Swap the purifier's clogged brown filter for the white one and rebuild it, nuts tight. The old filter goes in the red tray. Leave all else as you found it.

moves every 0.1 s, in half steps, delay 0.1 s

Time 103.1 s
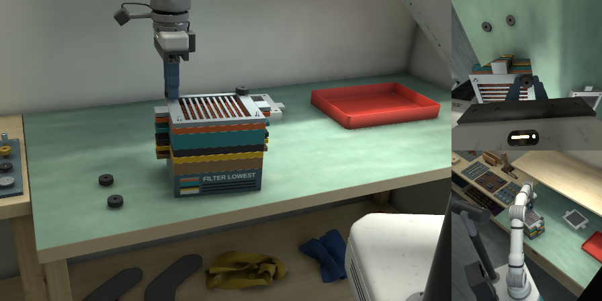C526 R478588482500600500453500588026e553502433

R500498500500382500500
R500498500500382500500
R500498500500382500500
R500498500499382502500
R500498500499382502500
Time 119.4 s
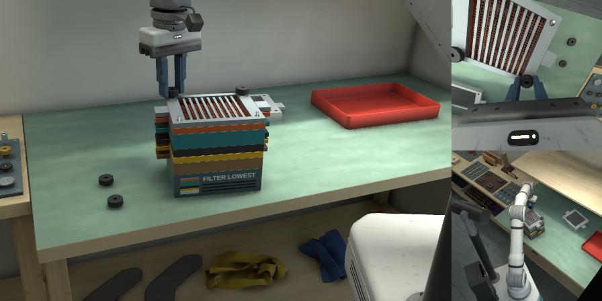C526 R478587482500600500437500422026e553502433

R502500501500380500500
R500500500500380500500
R500500500500380500500
R500500500500380500500
R500500500500382500500
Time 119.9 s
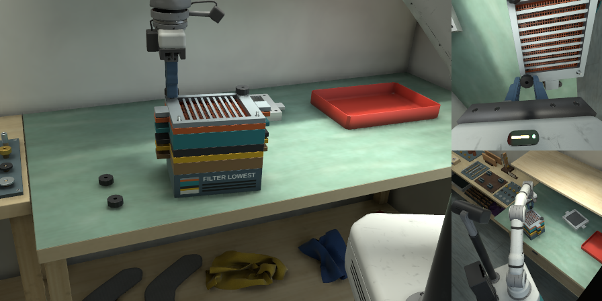C526 R478587482500600501536501407026e553502433

R500500500500382500500
R500500500500382500500
R500500500498382499500
R500500500498382499500
R500500500500382500500
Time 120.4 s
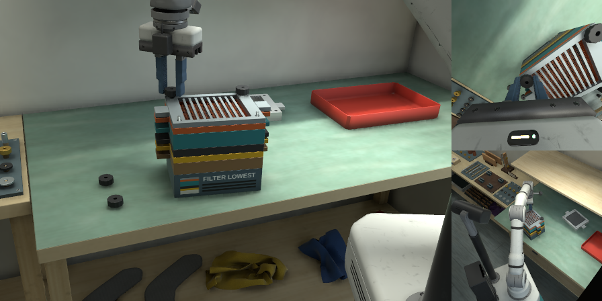C526 R478587482500600500599500484026e553502433

R502500501500382500500
R502500501500382500500
R502500501500390500510
R502500501500430500509
R502500501500472500500
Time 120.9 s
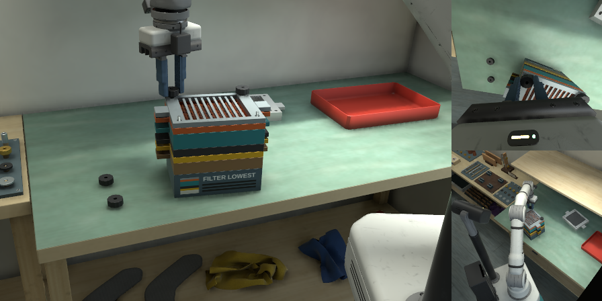C526 R478587482500600500572500569031e553502433

R500500500
hold
hold
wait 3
R500500500500546500500
R500500500500592500500
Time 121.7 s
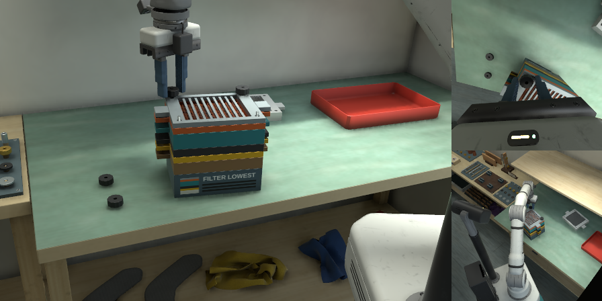C526 R478587482500600500573500569035e553502433

R500500500500616500500
R500498500500618500500
R500498500500618500500
R500500500500618500500
R500500500498616499500
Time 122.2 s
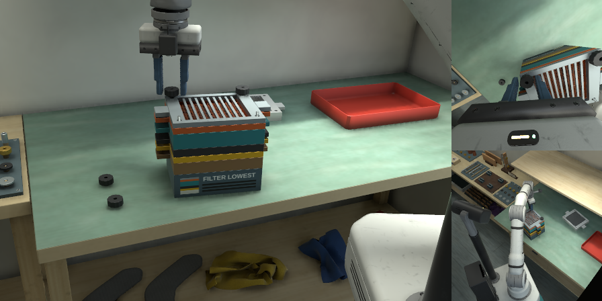C526 R478587482499600500597501475035e553502433

R500500500498616499500
R500500500500618500500
R502500499501618498500
R501500498501618498500
R500500500500618500500
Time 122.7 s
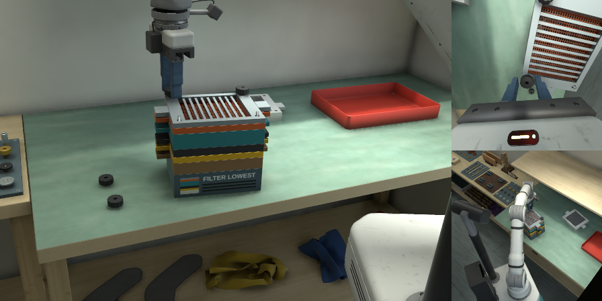C526 R478587482500600500527500404035e553502433

R500500500500618500500
R500498500500618500500
R500498500500618500500
R500500500500618500500
R500500500500618500500
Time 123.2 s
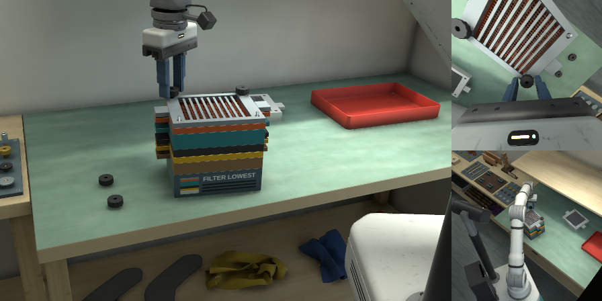C526 R478587482500600501430500428035e553502433

R500500500500618500500
R500500500500616500500
R500500500500616500500
R500500500500618500500
R500500500500618500500
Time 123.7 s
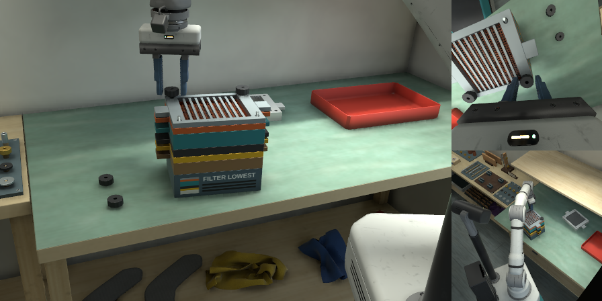C526 R478587482500600501403500523035e553502433

R501500498500618500500
R501500498500618500500
R500500500500618500500
R500498500500618500500
R500498500500618500500
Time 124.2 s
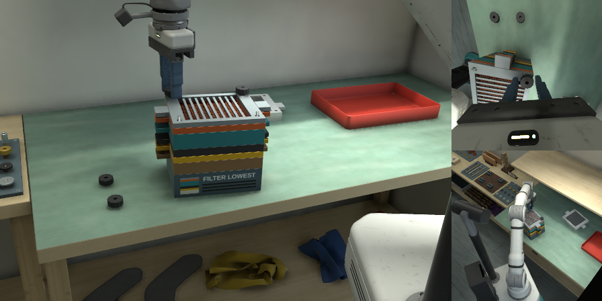C526 R478587482500600500472500596035e553502433

R500500500500610500500
R500500500500570500500
R500500500500528500500
hold
R500500500500500500483
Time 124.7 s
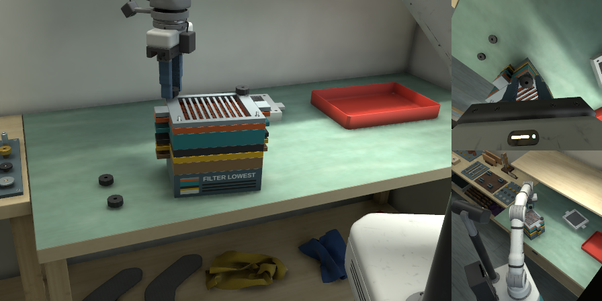C526 R478587482500600500534500594035e553502433

hold
hold
hold
hold
hold
R502498501500458500500
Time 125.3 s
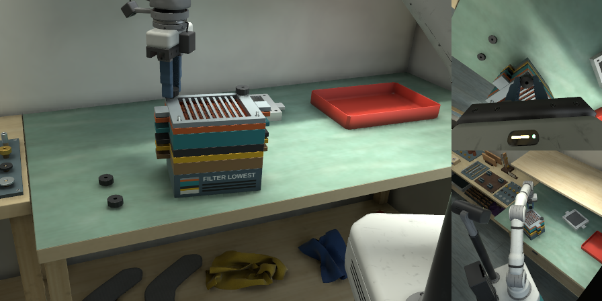C526 R478587482500600500533500594026e553502433

R502498501500418500500
R502498501500396500500
R502498501500396500500
R502498501500394500500
R502498501500394500500
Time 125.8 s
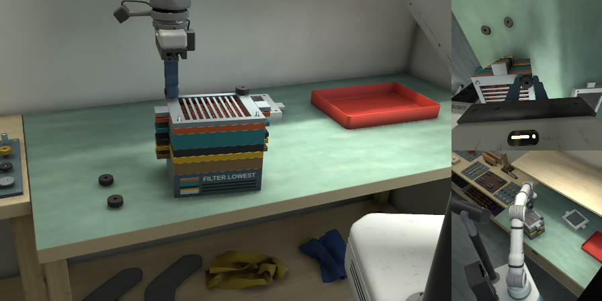C526 R478587482500600500462500592026e553502433

R502498501500394500500
R502498501500394500500
R502498501500394500500
R502498501500394500500
R502498501500394500500
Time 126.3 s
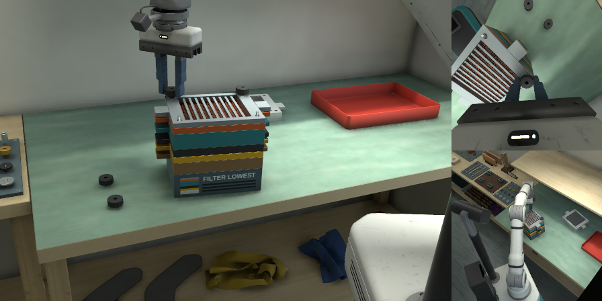C526 R478587482500600501403500524026e553502433

R502498501500396500500
R502498501500396500500
R500498500500394500500
R500498500500394500500
R500498500500394500500
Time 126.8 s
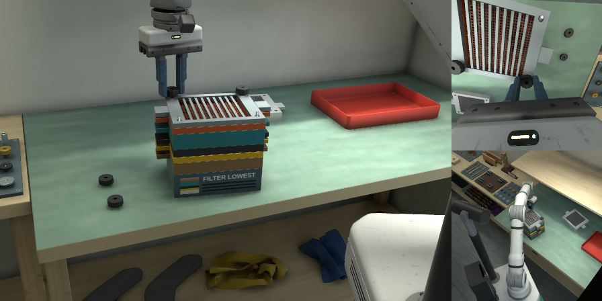C526 R478587482500600500423500436026e553502433

R500498500500394500500
R500498500500402500500
R500498500500436500500
R500496500
hold
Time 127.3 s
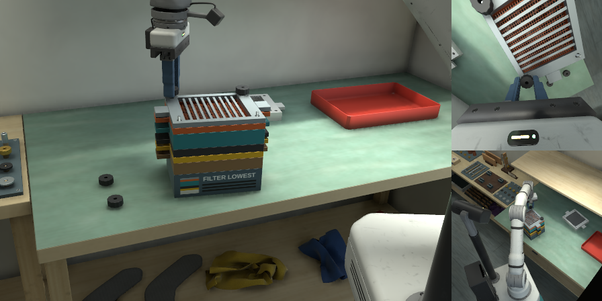C526 R478587482500600500487500401026e553502433

hold
hold
R495476495500504500500
R485456486500510500500
R466464472500524500500
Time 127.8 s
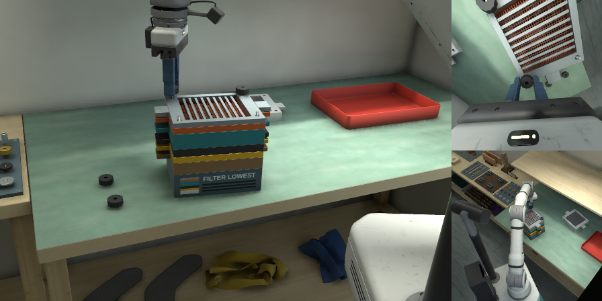C526 R477583481500600500485500401026e553501432

R452496463500534500500
R445526465500540500500
R449542474500540500500
R454552488500540500500
R457560497500540500500
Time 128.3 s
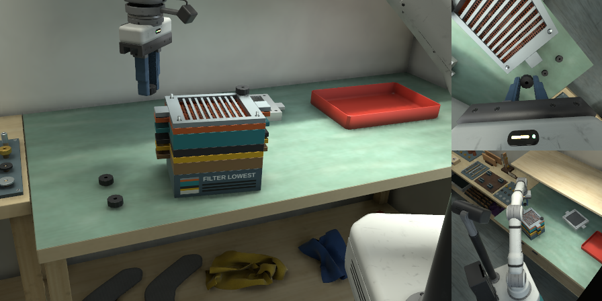C526 R465586474500600500456500410026e544508431

R464566505500540500500
R467568508500540500500
R468570510500540500500
R468568512499540502500
R468568512499540502500
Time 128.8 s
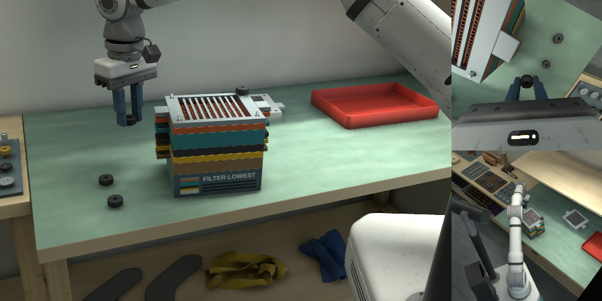C526 R456603475501600500427501432026e535521435

R470568513500540500500
R473564509500536500500
R477558508502530501500
R484548506502522501500
R489542503500514500500
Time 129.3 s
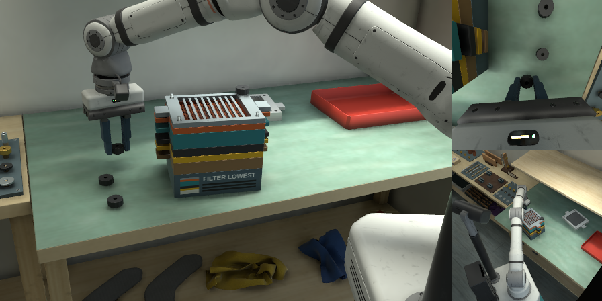C526 R449620478500600500409500458026e528535438

R493536502
R499530502500502500516
R500518500
hold
hold
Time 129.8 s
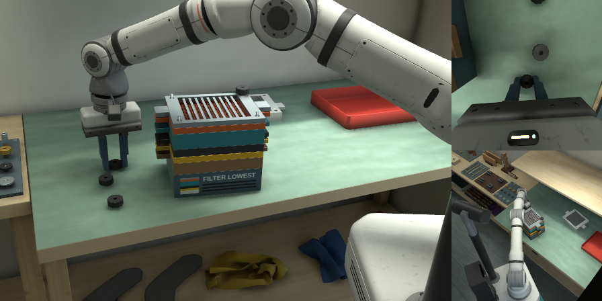C526 R448627478501600500408501462035e526539438

hold
hold
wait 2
R502472499500502500500
R505442497500506500500
R515416491499518502500
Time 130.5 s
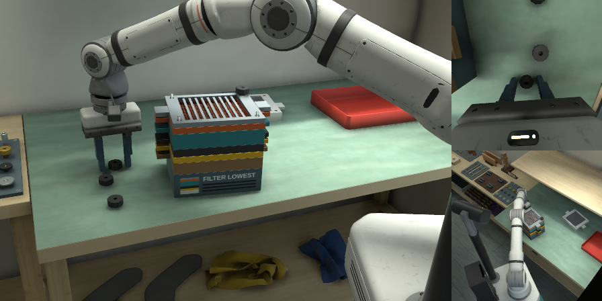C526 R448624478500600500407501463042e527536438

R525412484500532500500
R530408481500538500500
R530410479500540500500
R530412479500540500500
R534414482501540498500
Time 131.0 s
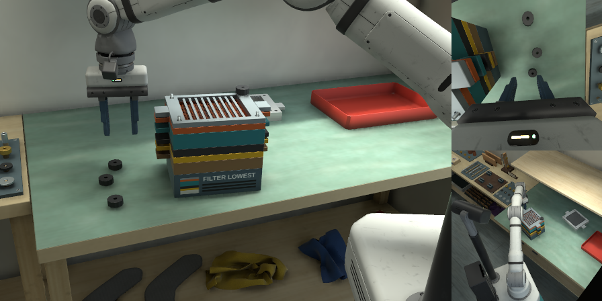C526 R455601474499600500400500491042e536518433

R538420487501538498500
R543430493500538500500
R552442499498540499500
R559450505498540499500
R567462513500540500500
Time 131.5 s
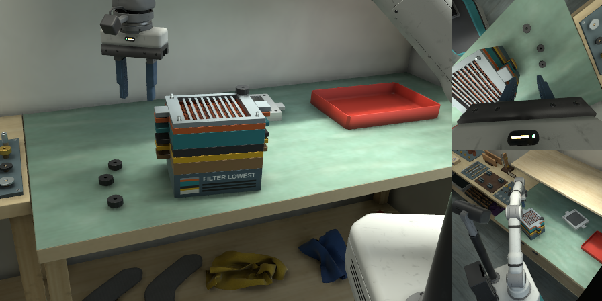C526 R466583472500600500403500526042e548504429

R573472521500538500500
R580482527501538498500
R584490533501540498500
R588494534500540500500
R590496536500540500500
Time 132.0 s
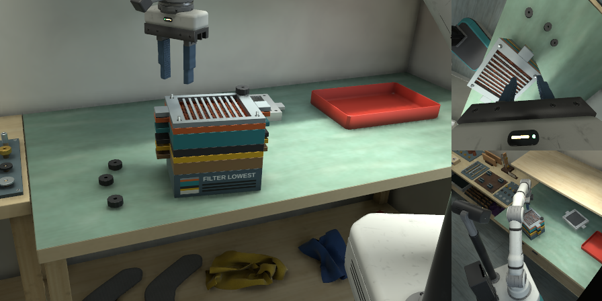C526 R486578478500600500419500558042e563494429

R590502536500538500500
R588506536501538498500
R583508532501536498500
R571510529500532500500
R551520520500522500500
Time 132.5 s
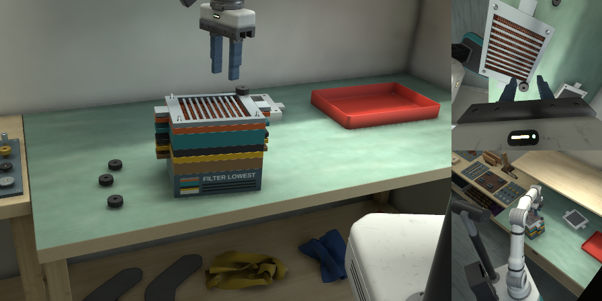C526 R508579487500600500442500582042e574488429

R529524510500514500500
R512518503
hold
hold
R498500499
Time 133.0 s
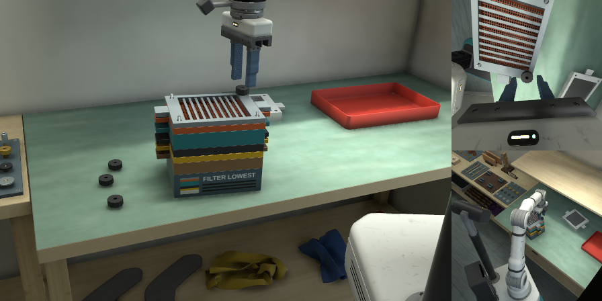C526 R514583489500600500450500586042e576488430

hold
hold
R500510500
R500522500
R499526502
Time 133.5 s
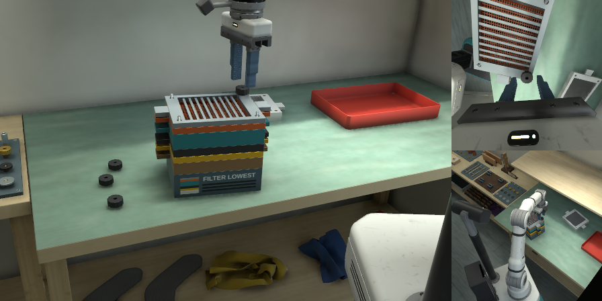C526 R513584489500600500450500586042e575489430

R499522502
R500512500
hold
hold
R500500500501500498476
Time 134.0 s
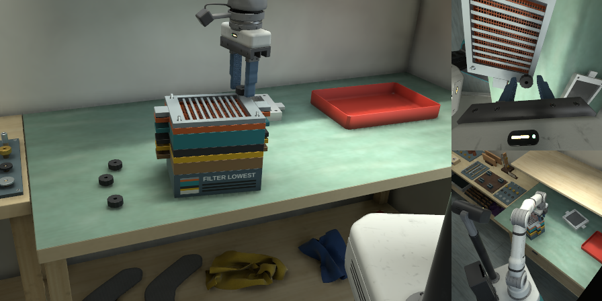C526 R513588489500600500449500586042e574489431

hold
hold
hold
hold
hold
R500498500499476502500
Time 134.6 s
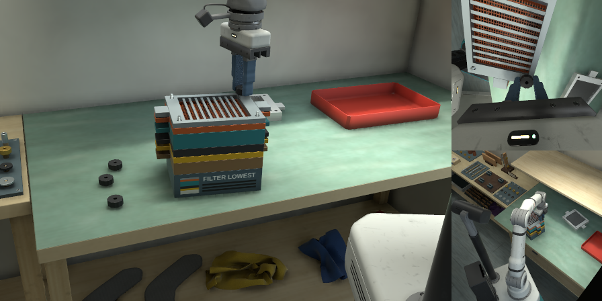C526 R513588489501600500450500586026e574489431

R500498500499434502490
R500498500499402502500
R500498500500390500500
R500498500500388500500
R500498500499386502500
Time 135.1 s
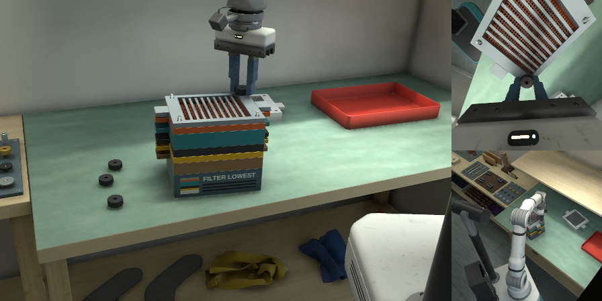C526 R513588489500600500406500535026e574489431

R500498500499386502500
R500498500499388502500
R500498500499388502500
R500498500499388502500
R500498500499388502500
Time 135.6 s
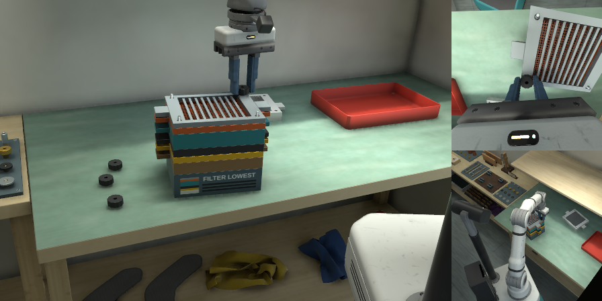C526 R513588489500600501420501440026e574489431

R500498500499388502500
R500498500499388502500
R500498500499388502500
R500498500500388500500
R500498500500388500500
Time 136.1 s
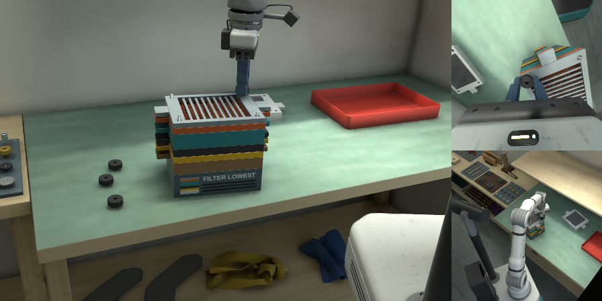C526 R513588489500600501506501400026e574489431

R500498500500386500500
R500498500500386500500
R500498500500388500500
R500498500500388500500
R500498500500388500500
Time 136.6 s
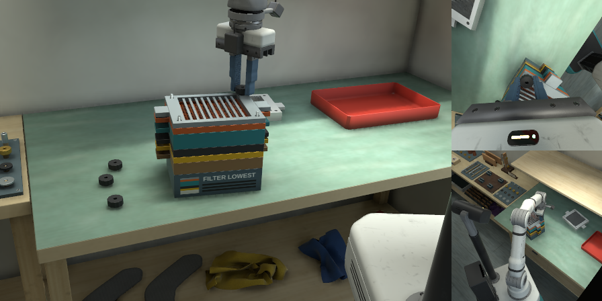C526 R513588489500600500587500451026e574489431

R500498500500388500500
R500498500500388500500
R500498500499388502500
R500498500499412502510
R500498500499454502509
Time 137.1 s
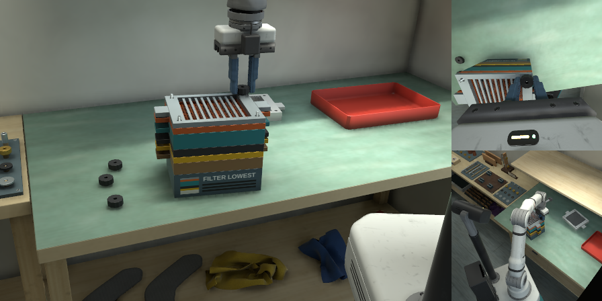C526 R513588489500600500589500545026e574489431

R500500500499486502500
hold
hold
hold
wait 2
R500498500501546498500
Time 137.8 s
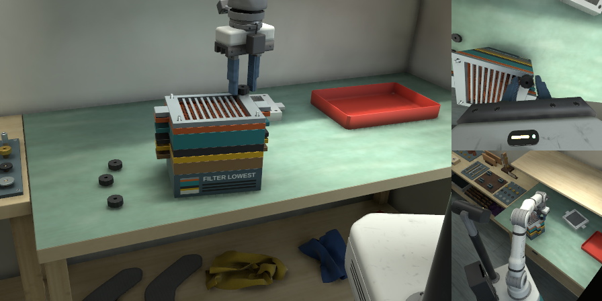C526 R513588489499600500583501555035e574489431

R500498500499592498500
R500500500498616499500
R500500500500618500500
R500500500501618498500
R501500498501618498500
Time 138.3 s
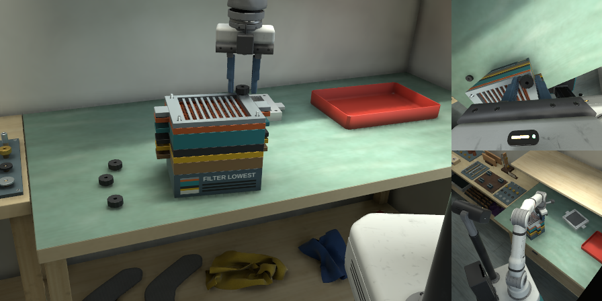C526 R513588489500600500597500476035e574489431

R500500500500618500500
R500498500500618500500
R500498500498618499500
R500500500498616499500
R500500500500616500500
